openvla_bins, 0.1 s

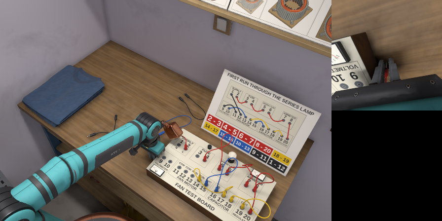R -53 202 1339, 8 65 76, -80 -42 44, 12. Camera 1153, -1 -66 -75

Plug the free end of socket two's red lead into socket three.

128 128 128 128 128 128 28
